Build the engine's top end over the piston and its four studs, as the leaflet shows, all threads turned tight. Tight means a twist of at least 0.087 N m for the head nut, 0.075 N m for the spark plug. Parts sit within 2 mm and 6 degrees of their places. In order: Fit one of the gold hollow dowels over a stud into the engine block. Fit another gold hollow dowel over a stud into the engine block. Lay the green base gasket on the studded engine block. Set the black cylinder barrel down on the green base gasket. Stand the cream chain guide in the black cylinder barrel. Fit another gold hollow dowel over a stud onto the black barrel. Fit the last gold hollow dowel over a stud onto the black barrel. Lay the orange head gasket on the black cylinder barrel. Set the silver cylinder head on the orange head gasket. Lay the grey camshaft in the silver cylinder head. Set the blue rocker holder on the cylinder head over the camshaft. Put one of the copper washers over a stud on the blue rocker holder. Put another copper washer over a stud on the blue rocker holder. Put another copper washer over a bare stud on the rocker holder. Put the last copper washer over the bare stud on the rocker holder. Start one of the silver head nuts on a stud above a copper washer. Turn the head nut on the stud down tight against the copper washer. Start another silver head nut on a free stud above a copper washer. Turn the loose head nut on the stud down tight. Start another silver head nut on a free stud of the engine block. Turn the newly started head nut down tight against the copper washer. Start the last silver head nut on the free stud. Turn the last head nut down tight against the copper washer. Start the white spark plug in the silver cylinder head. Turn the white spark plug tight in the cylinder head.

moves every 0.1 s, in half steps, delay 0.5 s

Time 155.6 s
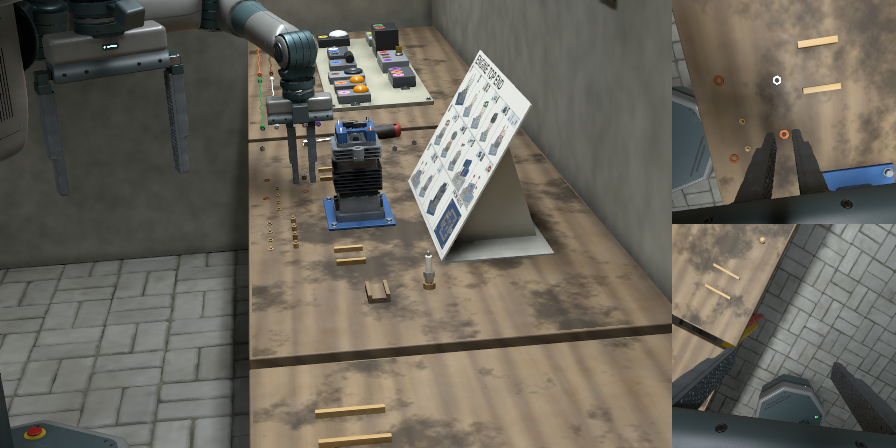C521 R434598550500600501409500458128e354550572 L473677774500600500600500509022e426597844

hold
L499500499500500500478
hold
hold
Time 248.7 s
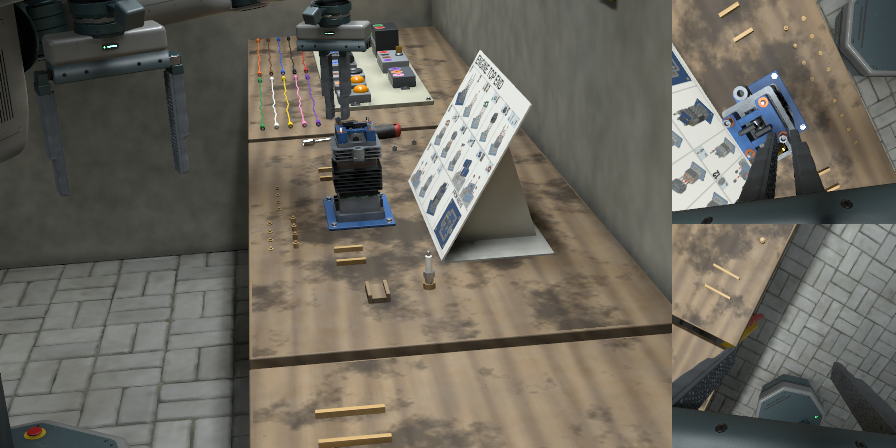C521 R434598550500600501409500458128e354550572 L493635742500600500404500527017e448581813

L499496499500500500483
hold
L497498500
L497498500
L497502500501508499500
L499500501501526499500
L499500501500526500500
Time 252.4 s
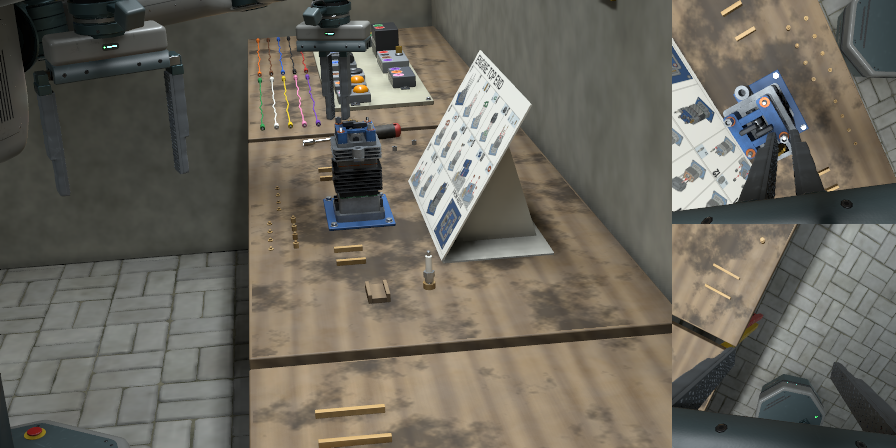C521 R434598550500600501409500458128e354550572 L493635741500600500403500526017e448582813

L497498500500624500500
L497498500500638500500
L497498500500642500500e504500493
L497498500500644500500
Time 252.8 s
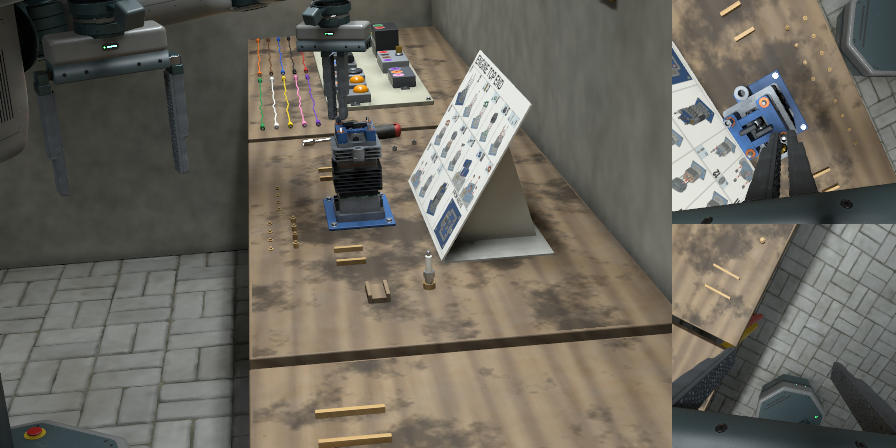C521 R434598550500600501409500458128e354550572 L493635741500600500404500527009e448582813

L497498500500644500500
L497498500500644500500
L496498502500644500500
L496498502500644500500
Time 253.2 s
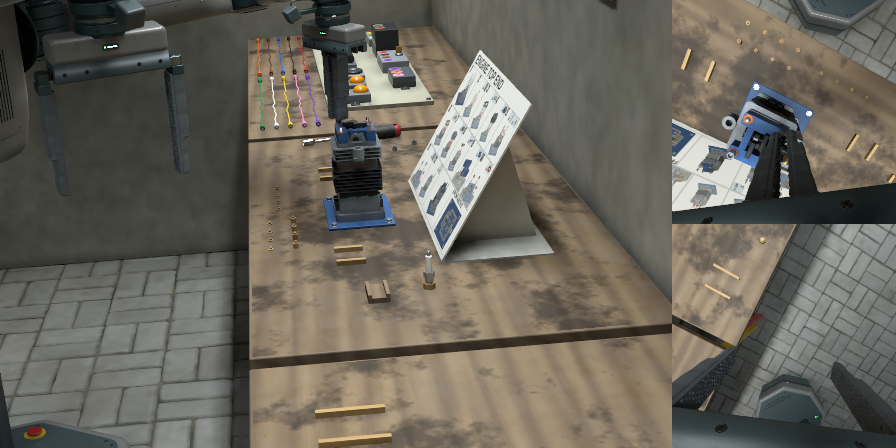C521 R434598550500600501409500458128e354550572 L493635741500600500443500583009e448582813

L496498502500644500500e504500493
L496498502500644500500
L496498502500644500500
L497498503500644500500
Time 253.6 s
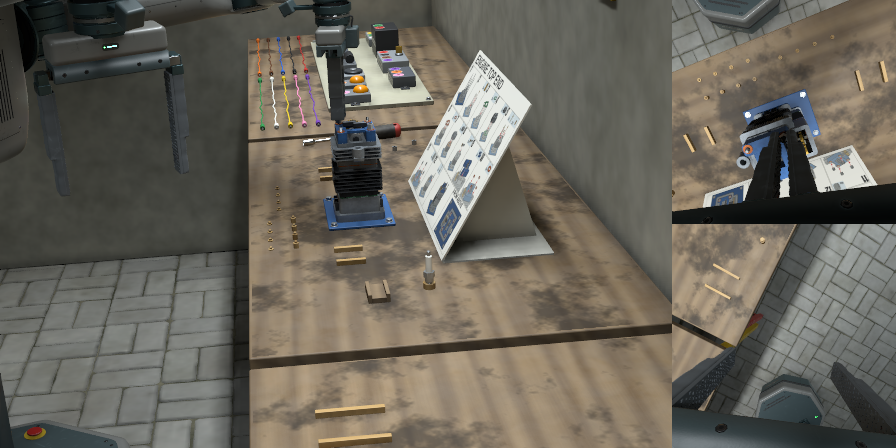C521 R434598550500600501409500458128e354550572 L493635741500600500523500597009e449583813

L497498503501644501500
L497498503501644501500
L499498501501644499500e503496494
L499496501501644499500
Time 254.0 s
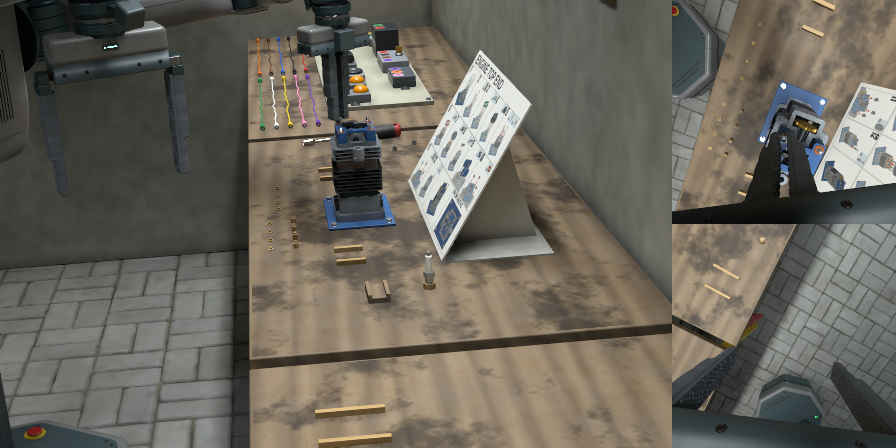C521 R434598550500600501409500458128e354550572 L493635741500600500587500549009e448583813

L499496501500644500500
L499496501500644500500
L499496501500644500500
L499496501501644499500
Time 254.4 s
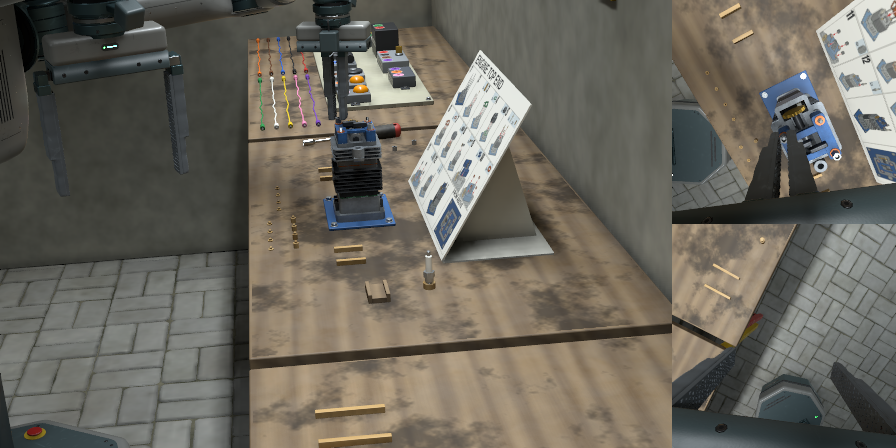C521 R434598550500600501409500458128e354550572 L493635741500600500595500468009e449584813

L499496501501644499500
L499496501500644497500
L499496501500640500500e503496494
L499496501500606500500
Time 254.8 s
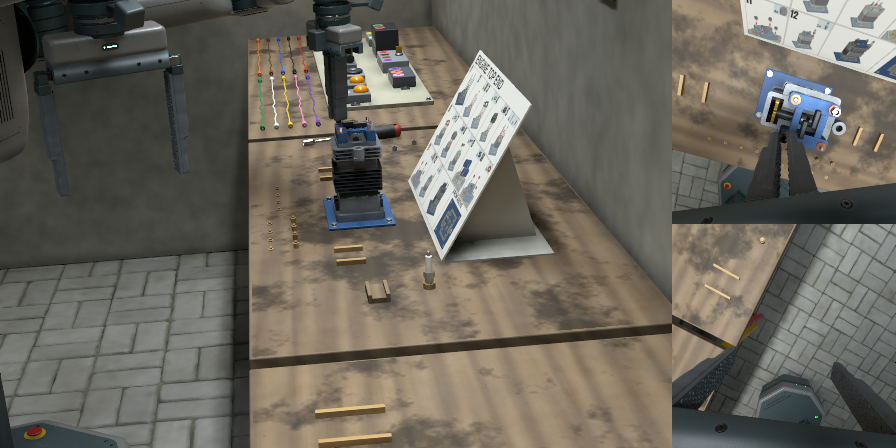C521 R434598550500600501409500458128e354550572 L493635741499600500541500409009e449584813

L499496501500562500500
hold
hold
hold
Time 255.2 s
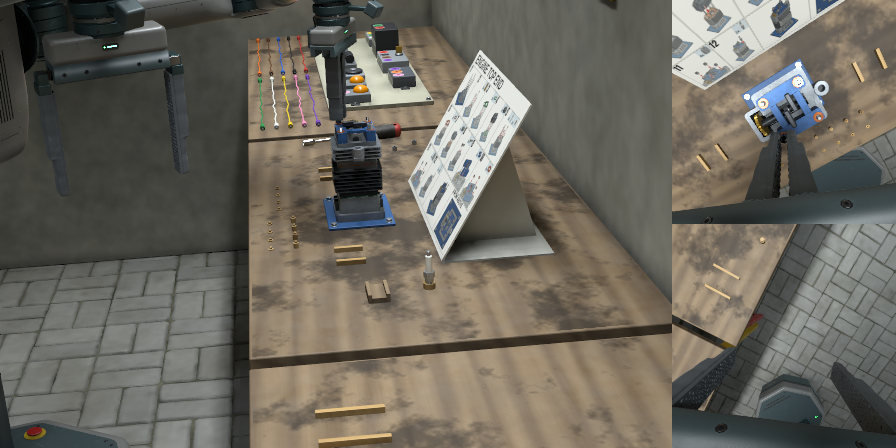C521 R434598550500600501409500458128e354550572 L493635741500600500460500408009e449585813

hold
L499496501500500500510
L499496501500500500505
L497498500
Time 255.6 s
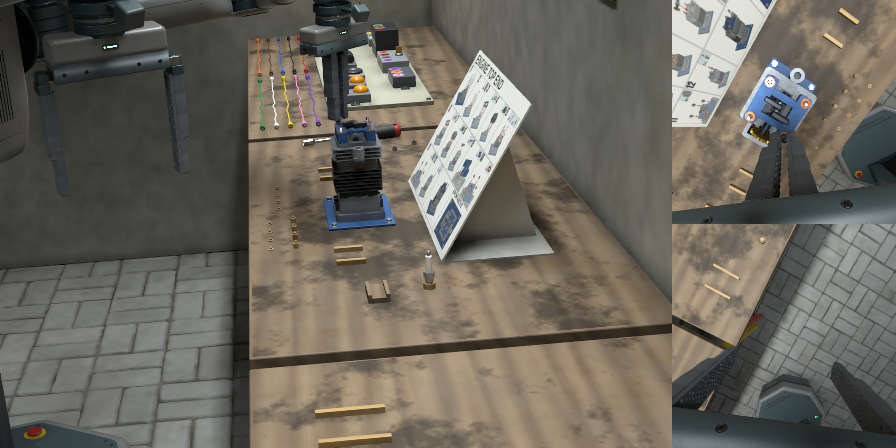C521 R434598550500600501409500458128e354551572 L493635741500600500429500429009e449584813

hold
L497498500500482500500
L499496499501442499500
L499492499501402499500
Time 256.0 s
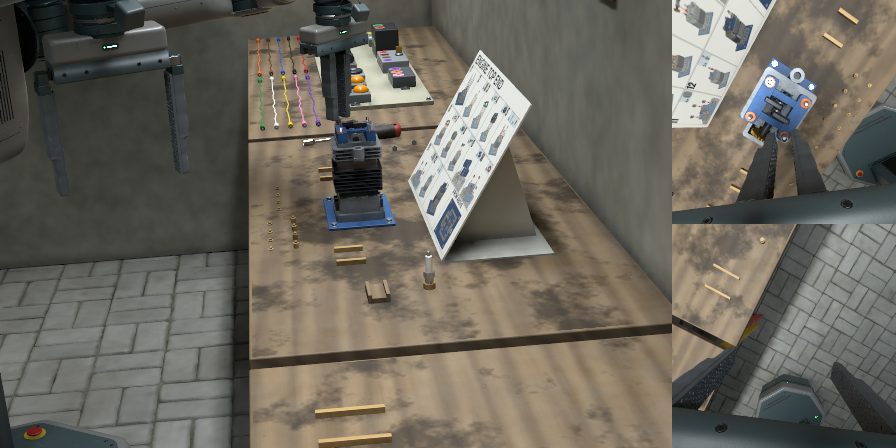C521 R434598550500600501409500458128e354550572 L493635742500600500429500430019e449584813

L500494500500378500500
L499494501499368499500
L500498503500366500500
L500498503500364500500
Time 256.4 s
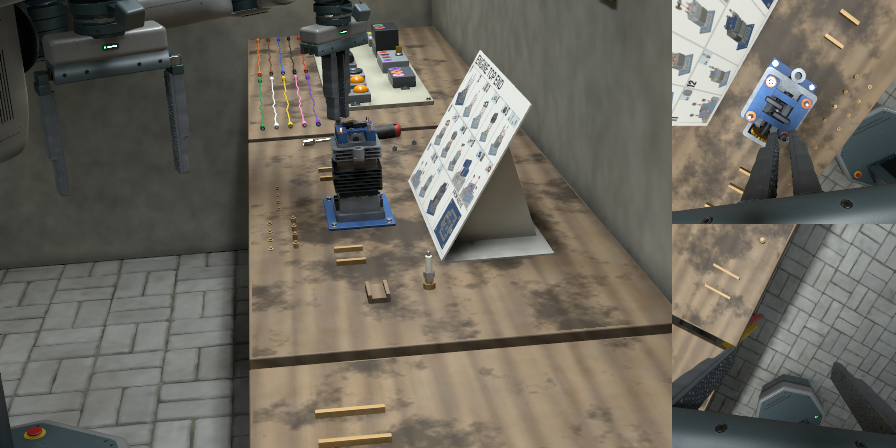C521 R434598550500600501409500458128e354551572 L493635742499600500433500426014e449584813

L499498504500364500500e503492494
L497498503500364500500
L496496504500364500500
L496496504499364499500
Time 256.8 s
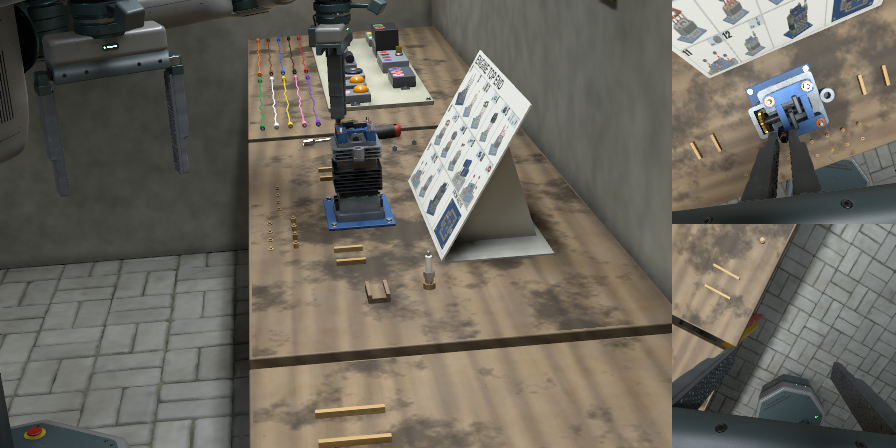C521 R434598550500600501409500458128e354551572 L493634741500600500485500401014e449584812

L494498503499364499500
L494498503500364500500
L493498502500364500500
L492498500500364500500e500496500
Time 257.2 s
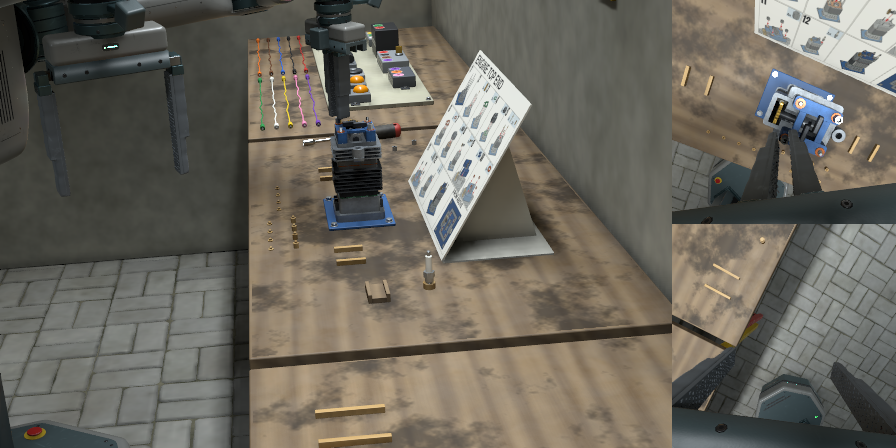C521 R434598550500600501409500458128e354551572 L493635742500600500566501425014e449583813

L490498499500364500500
L492498500500380500500
L494498500500420500500
L497500500
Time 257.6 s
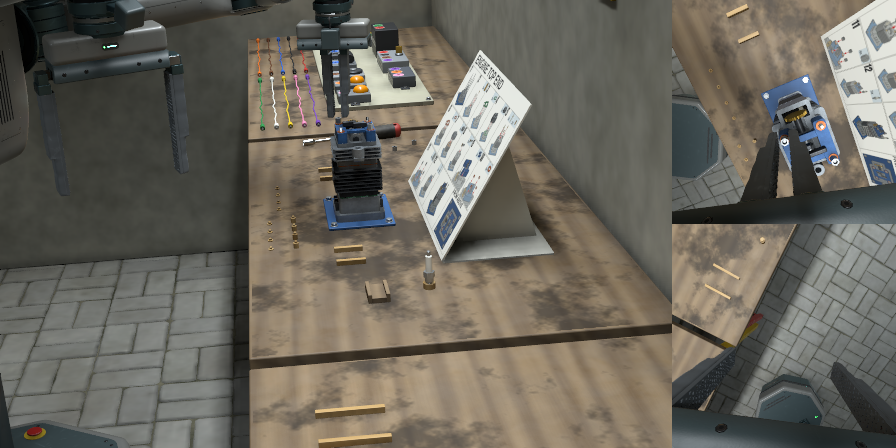C521 R434598550500600501409500458128e354551572 L493634743500600500600500494014e448584813

L497506500
L497510500
hold
L497502500500500500486
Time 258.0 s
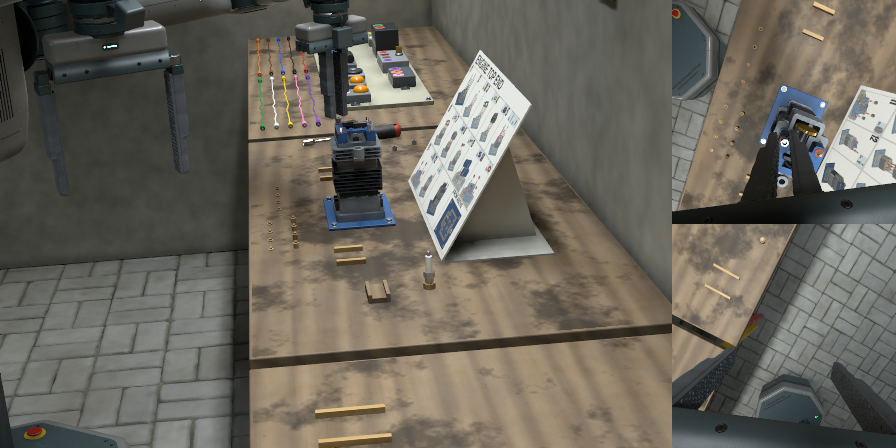C521 R434598550500600501409500458128e354550572 L492634743500600500578500563014e448583814

hold
hold
hold
L499498501500514500500
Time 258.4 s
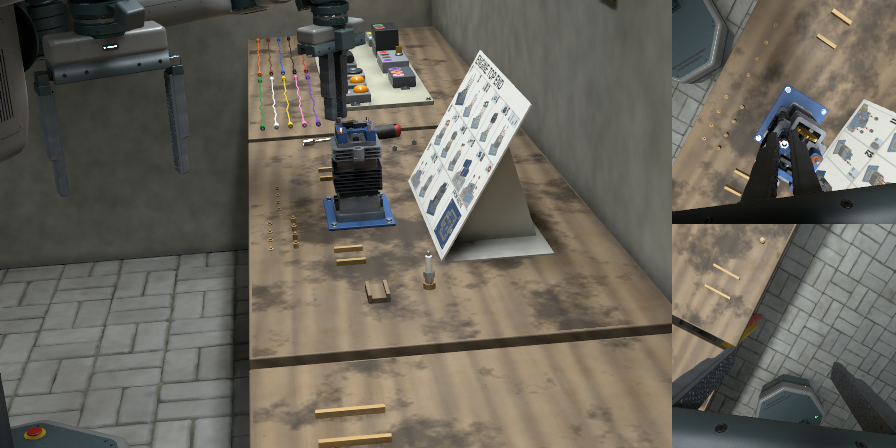C521 R434598550500600501409500458128e354550572 L492636743500600500571500571014e448583814

L500498503500548500500
L502498504500582500500
L503498503500606500500
L503498503500614500500e503498494
L504498501500616500500
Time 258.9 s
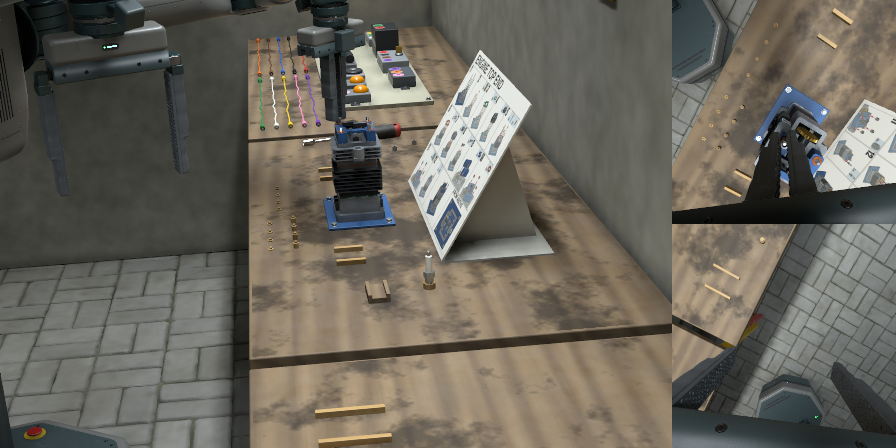C521 R434598550500600501409500458128e354550572 L492636742500600500571500570009e448584814

L503500500500616500500
L503500500500616500500
L503500500500602500500
L501500499500568500500
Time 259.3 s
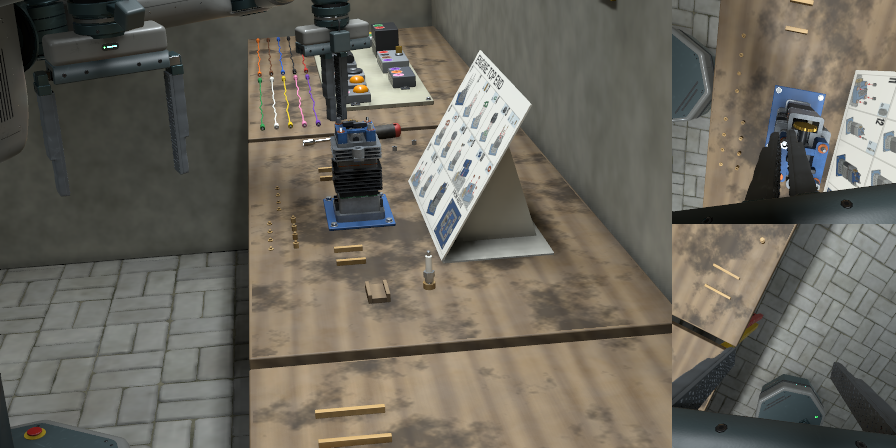C521 R434598550500600501409500458128e354550572 L492636743500600500595500532009e448584814

hold
hold
hold
hold
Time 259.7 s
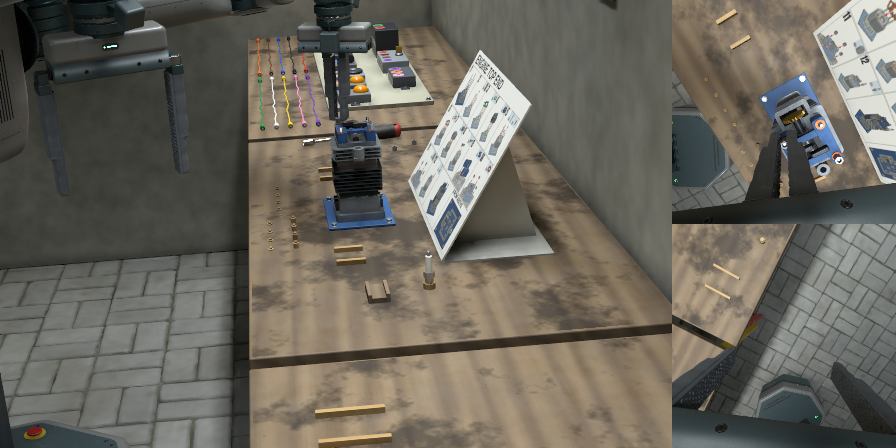C521 R434598550500600501409500458128e354550572 L493636743500600500597500474009e448584814

L497498500500500500510
L497498500500500500505
L497498500
hold
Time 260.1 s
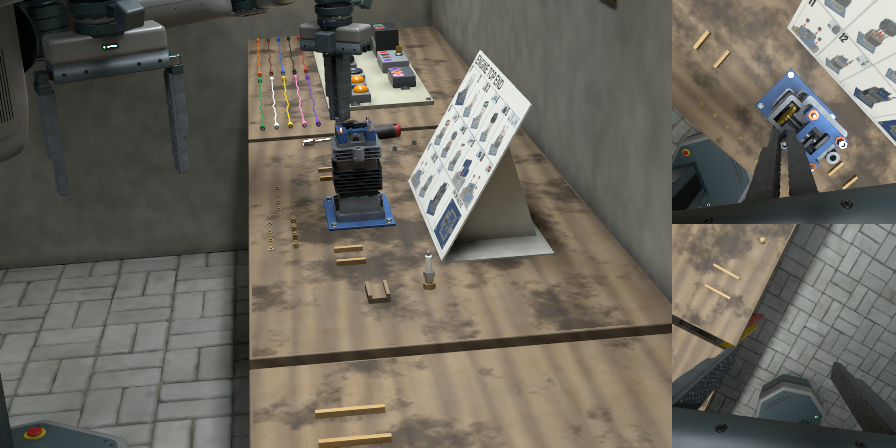C521 R434598550500600501409500458128e354550572 L494636743500600500585500447009e448584813

L497498500499496499500
L496498502500462500500
L494498503500418500500
L492498503500380500500e499492501
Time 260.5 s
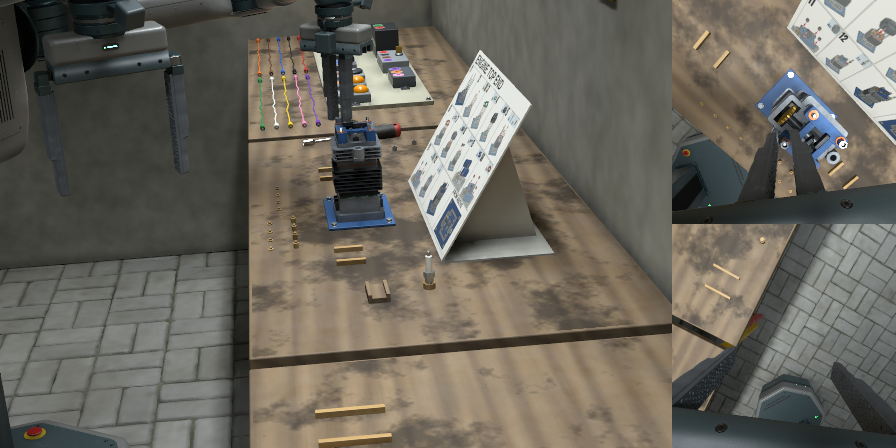C521 R434598550500600501409500458128e354550572 L494636743500600500585500447014e448584813

L492498500500362500500e499494501
L490498499500356500500
L490498496500356500500
L490498496500356500500
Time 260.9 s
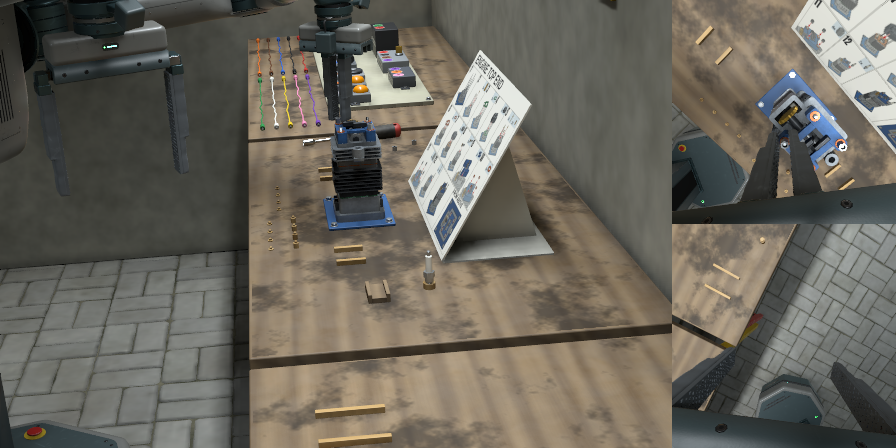C521 R434598550500600501409500458128e354550572 L494636743500600500590500456014e448585814

L493498496500354500500
L494498495500354500500e503496494
L494498495500358500500e503494494
L495498493500392500500
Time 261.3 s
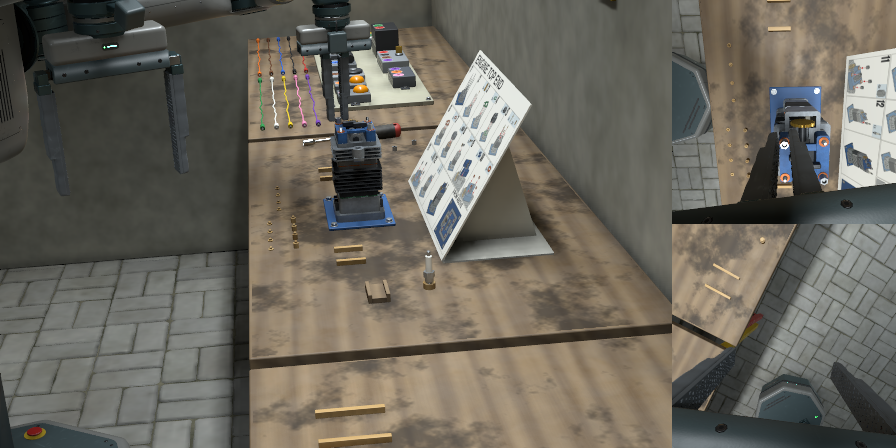C521 R434598550500600501409500458128e354550572 L493636743500600500595500532014e448584814

L496498496500438500486
hold
hold
L499498501
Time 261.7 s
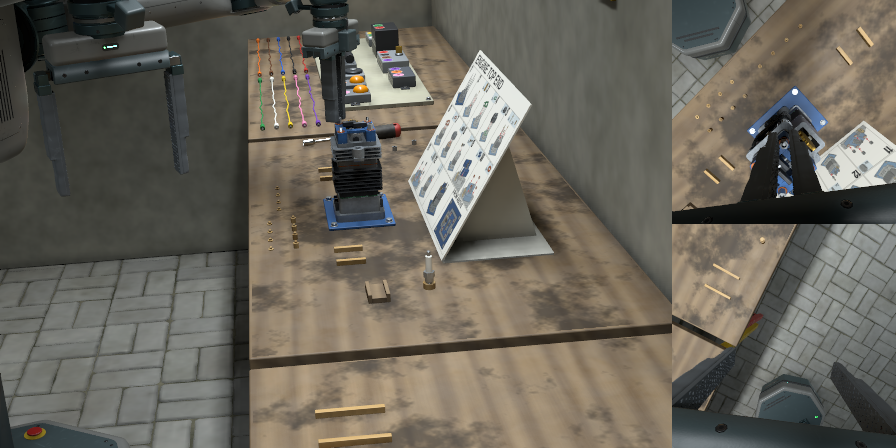C521 R434598550500600501409500458128e354550572 L492636742500600500540500592014e448584814

L499498501500502500500
L497498503500536500500
L499498504500582500500
L500498506500620500500
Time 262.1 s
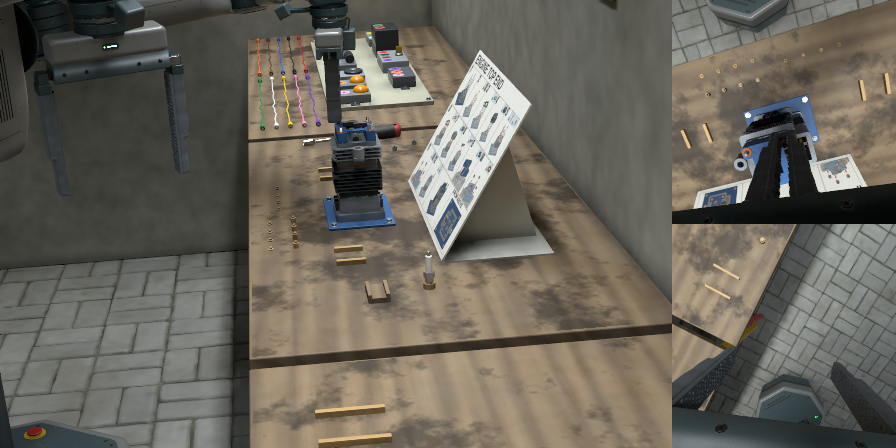C521 R434598550500600501409500458128e354550572 L491636741500600500504500600009e448583814

L502498507500636500500
L503498506500640500500e500504500
L503498506499642499500
L504498504499642499500
L506498503500644500500
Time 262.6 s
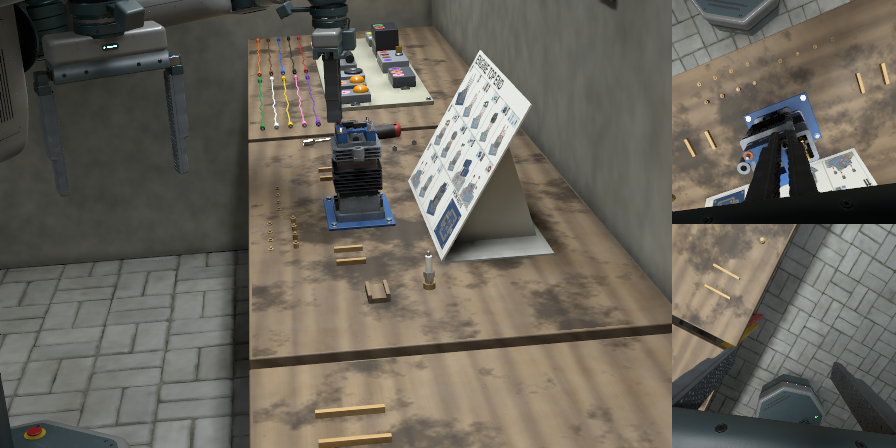C521 R434598550500600501409500458128e354550572 L491636742500600500521500598009e448583814

L504498501500644500500
L504498498500644500500e505498488
L504498498500644500500
L503498497500640500500
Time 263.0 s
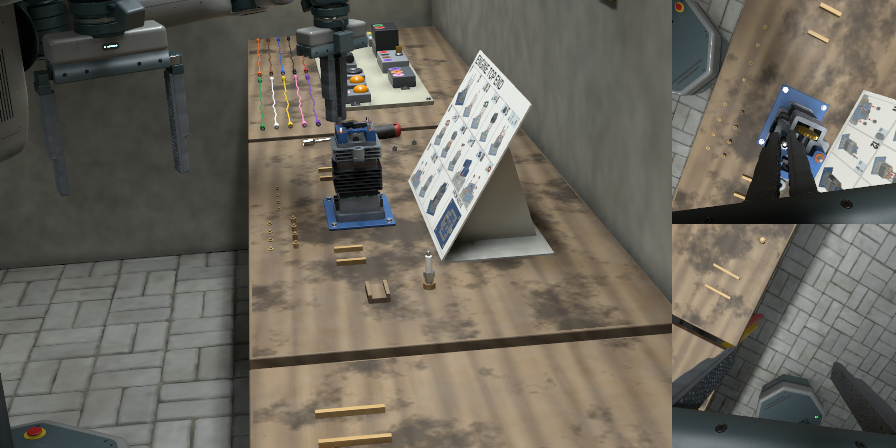C521 R434598550500600501409500458128e354550572 L492636743500600500585500553009e448584814

L501498496500606500500
L499498499500562500500
hold
hold
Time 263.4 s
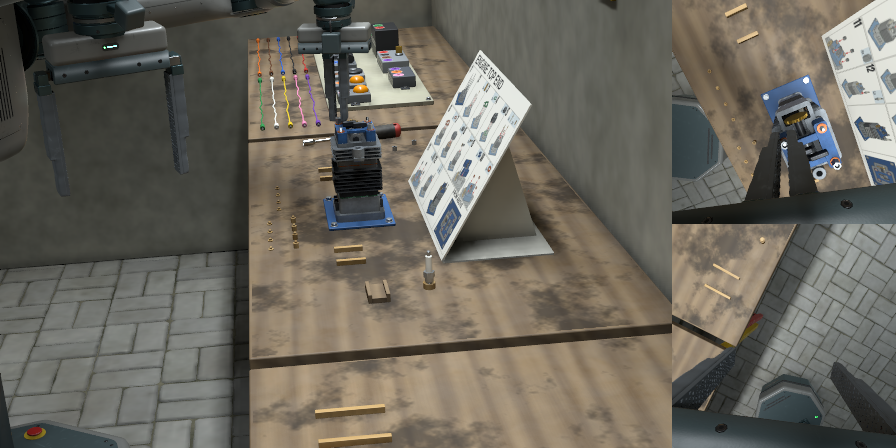C521 R434598550500600501409500458128e354550572 L493636743500600500597500474009e448585814

hold
hold
L497498500500500500510
L497498500500500500503
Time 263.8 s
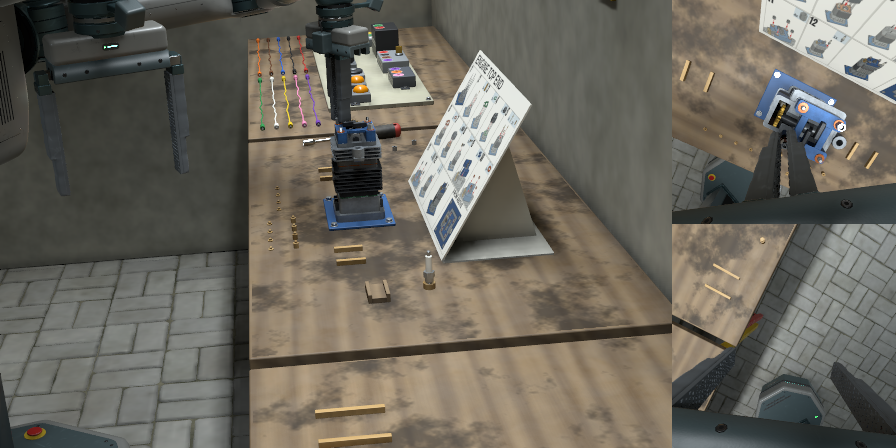C521 R434598550500600501409500458128e354551572 L494636742500600500562500421009e449584813

L499490499
L499472499
L497452500
L497442500
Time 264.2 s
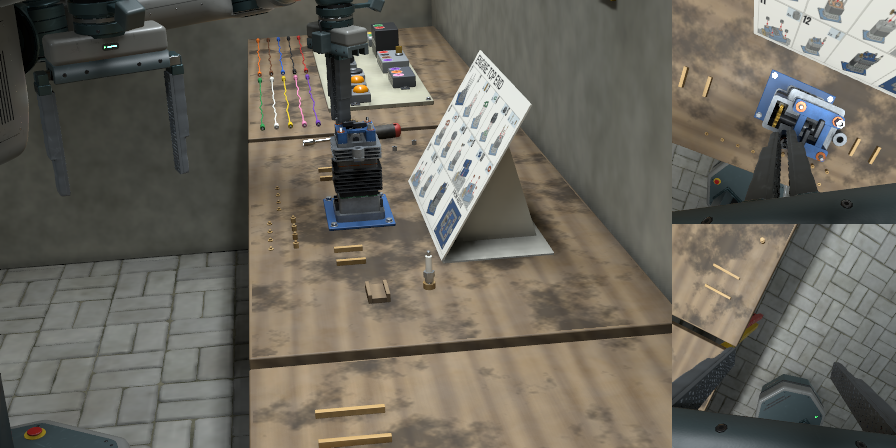C521 R434598550500600501409500458128e354551572 L494636742500600500559500419009e449585813

L497446500
L497460500
L497474500
hold
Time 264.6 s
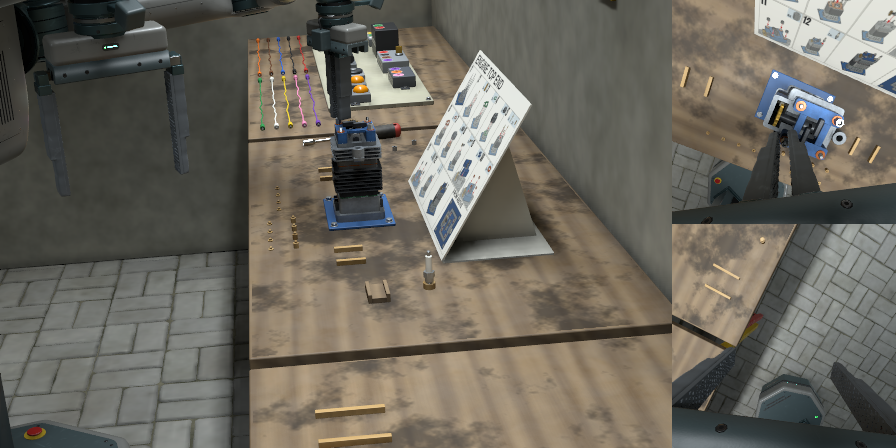C521 R434598550500600501409500458128e354551572 L494634742500600500559500419012e449584813

hold
L497496500
hold
hold
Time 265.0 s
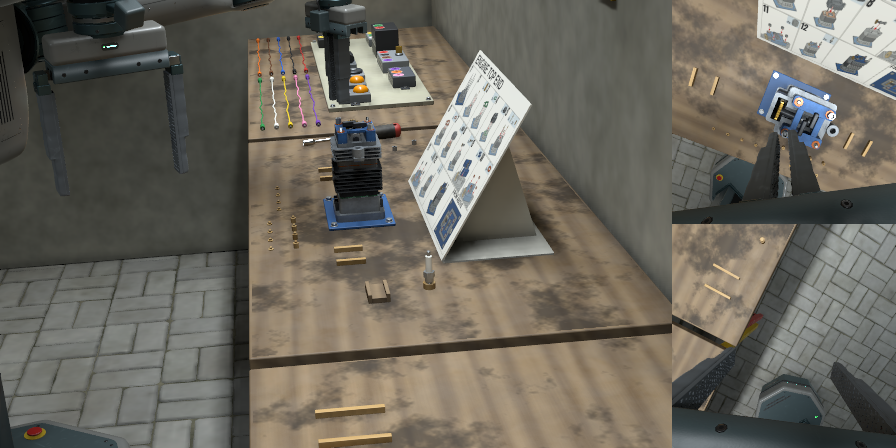C521 R434598550500600501409500458128e354551572 L494626742500600500559500419012e449581812

hold
B504500500
B513501500
B524502500
B534502500
B542503500
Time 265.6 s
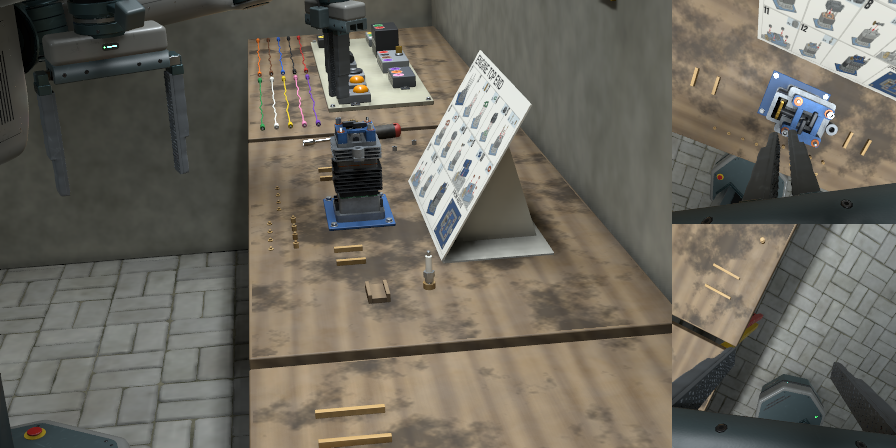C521 R434598550500600501409500458128e354551572 L494625742500600500559500419012e449580811

L501500499 B547503500
B548503499
B546503499
B542503500
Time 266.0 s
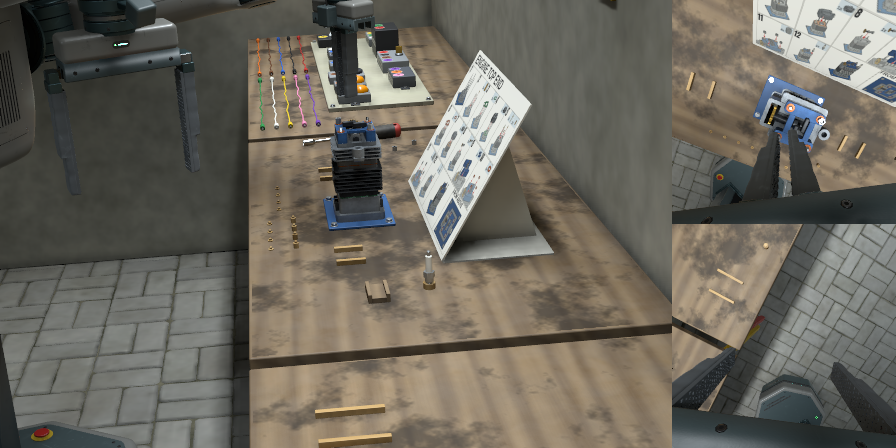C521 R440597547501600501409501458128e359551570 L500625740500600500559500419012e454580809

B536503500
B527502500
B516501500
hold
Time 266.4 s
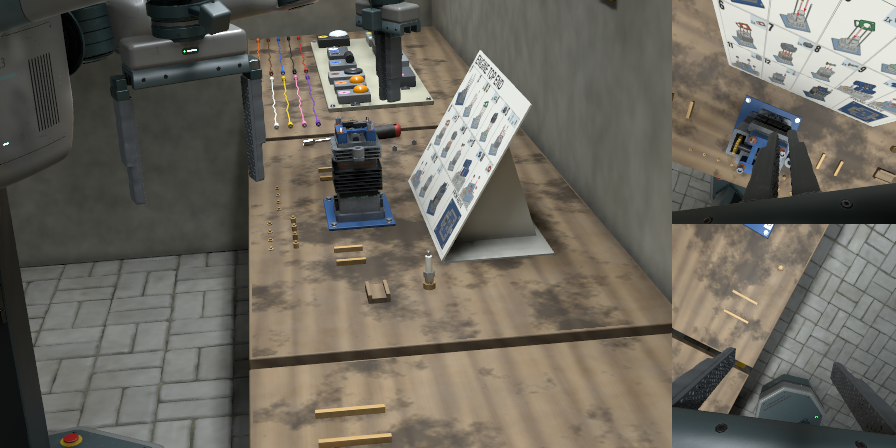C521 R457598541500600501409500458128e377551563 L517626733499600500559501419012e472580802

hold
hold
hold
hold
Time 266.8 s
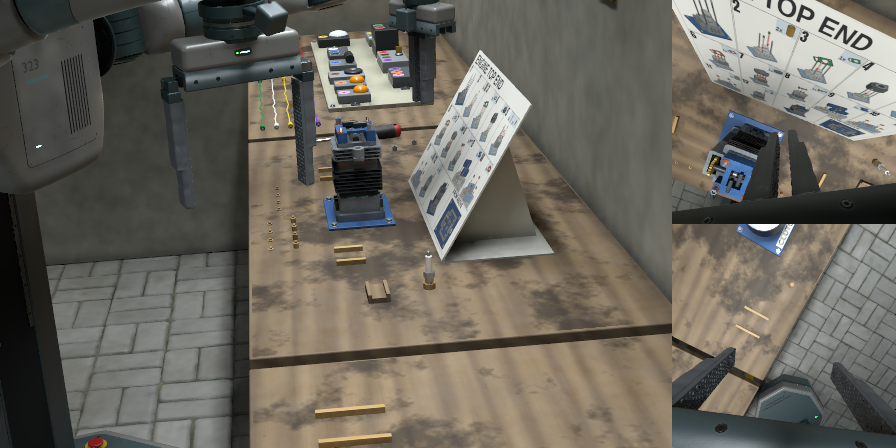C521 R473598535500600501409500458128e390551558 L533626727499600500559501419012e486580797

hold
hold
hold
hold
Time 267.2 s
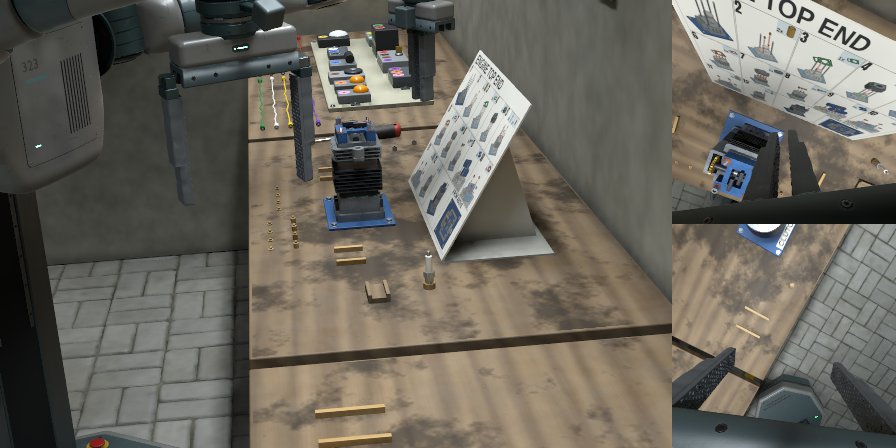C521 R471597535501600501409501458128e391550557 L532625728500600500559500419012e487580797

hold
hold
L495494523500484500500
L492492550500464500500
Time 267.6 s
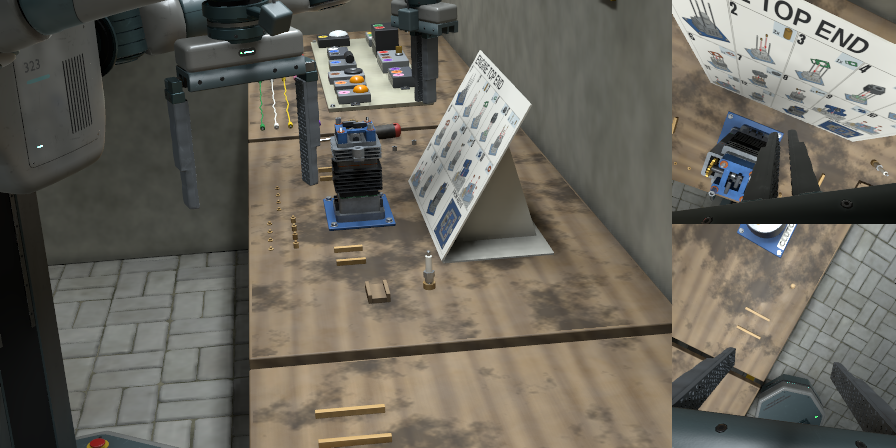C521 R473598535500600501409500458128e392551557 L533625727499600500559500419012e488580796

L487502591500434500500
L482518624500410500500
L480534647500394500500
L479544657500386500500
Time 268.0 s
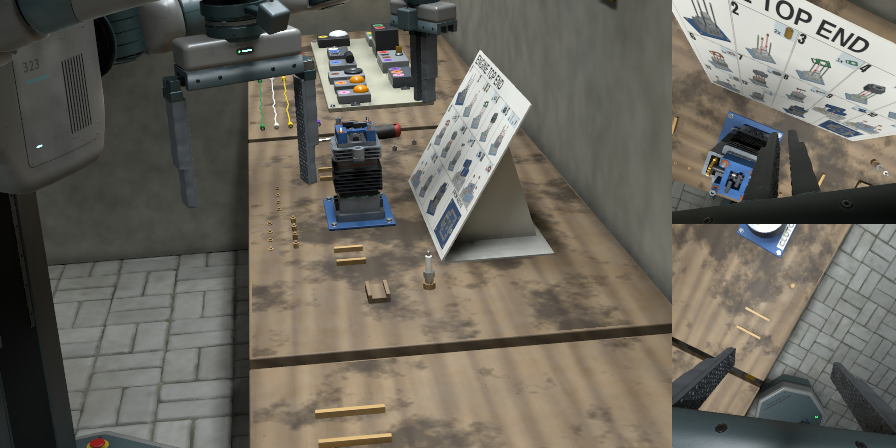C521 R472598535500600501409501458128e392551557 L532625727500600500559500419012e488580796

L480548658500382500500
L479552657500382500500
L479554657500382500500
L479556657500382500508
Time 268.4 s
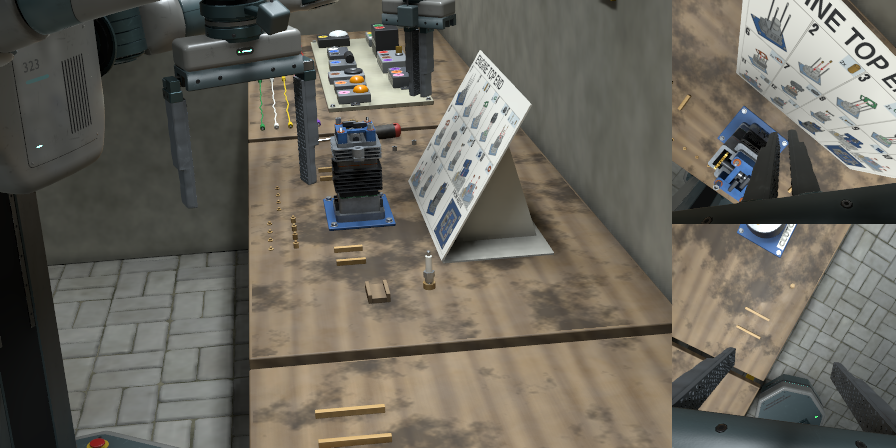C521 R472598535500600501409501458128e392551557 L531627742500600500585500448012e483581806

L479560657500382500500
L479562654501382501500
L480566652503382500500
L480568650503382500500
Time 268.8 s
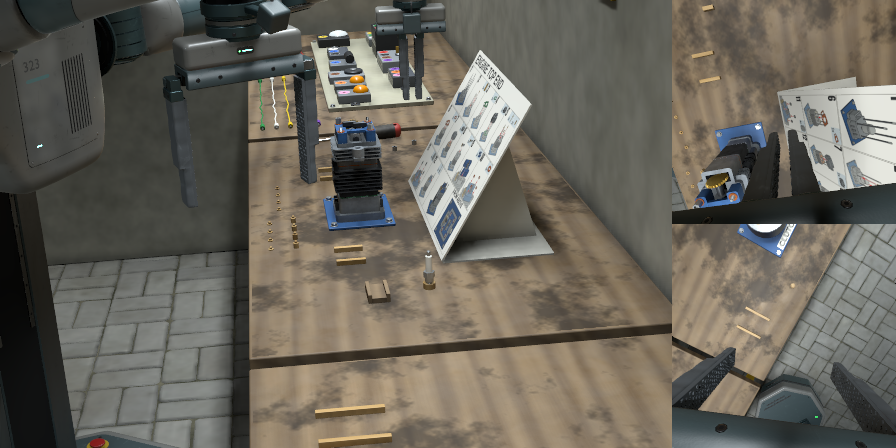C521 R472598535500600501409500458128e392551557 L529635769500600499599500512012e469586824

L480574647501382499500
L480578641501382499500
L482580630501390499500
L485578611501400499500
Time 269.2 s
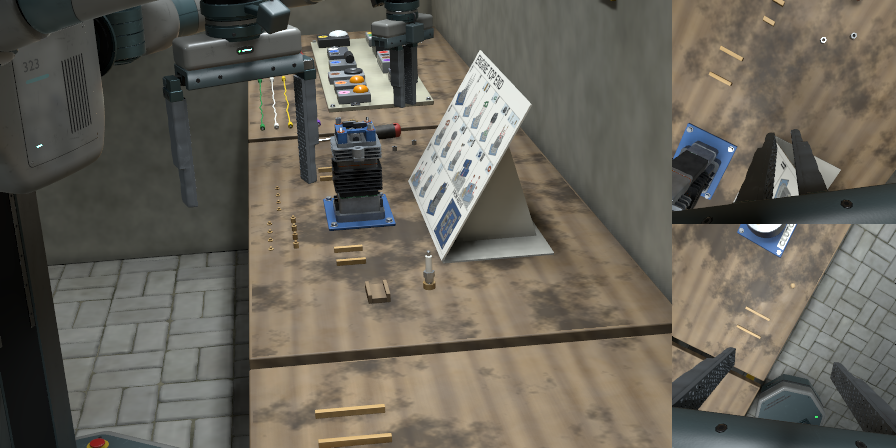C521 R472598535500600501409500458128e392551557 L526646795499600499569501572020e455589837

L488572584501418499500
L491562557503436500500
L493546531503456500500
L495532514500472500500
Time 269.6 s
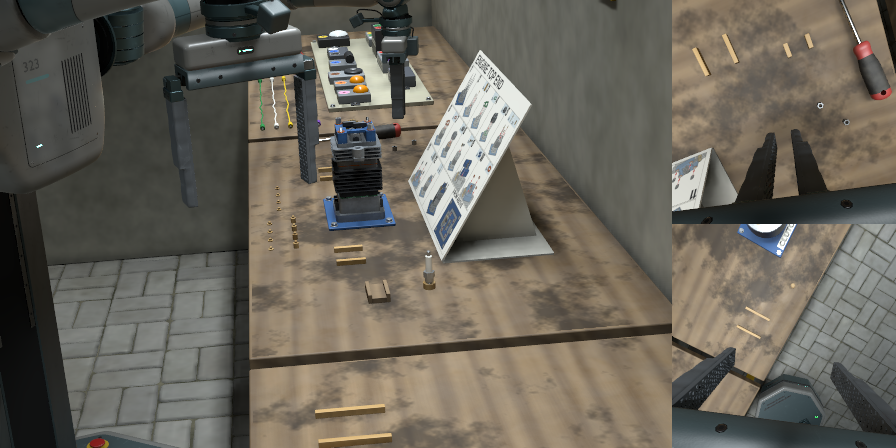C521 R472598535500600501409500458128e392551557 L523659819500600499507501600020e443590845

L496516504
hold
hold
hold
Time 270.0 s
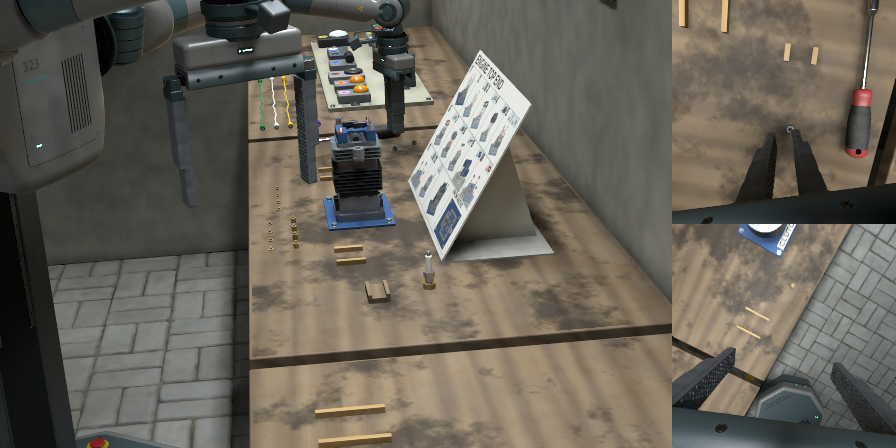C521 R472598535500600501409500458128e392551557 L522671833500600500461500592020e439590847

hold
hold
L499496499
hold
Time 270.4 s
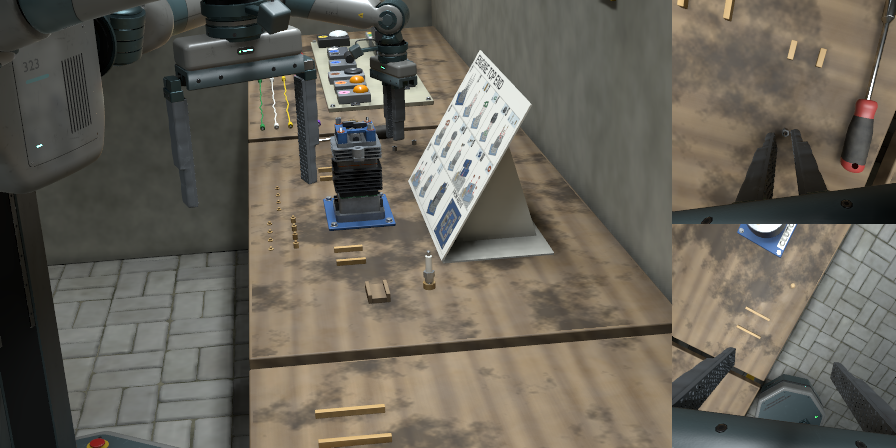C521 R472598535500600501409500458128e392551557 L522674835500600500453500588020e439591847

hold
Re503494497 L496508499e508488497
L493520499
L493526499
L494524500501500499500
L497516500
L499510499
L499504499
hold
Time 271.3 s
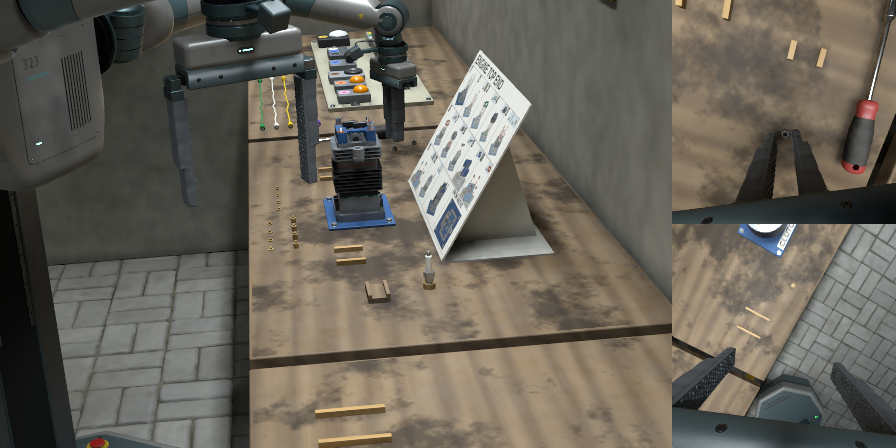C521 R472598535500600501409500458128e392550557 L522675835500600500454500589020e439589847

hold
L499496499500500500480
hold
hold
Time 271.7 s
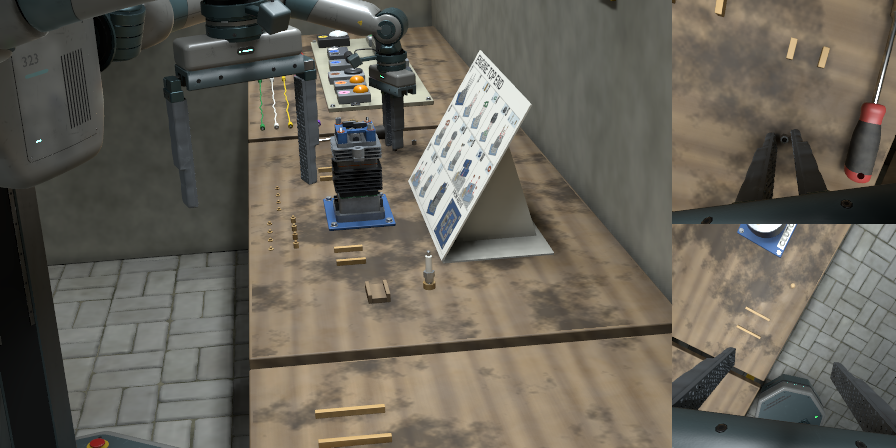C521 R472598535500600501409500458128e392550556 L521679835500600500454500589020e439589846

hold
hold
hold
L497472494500494500500
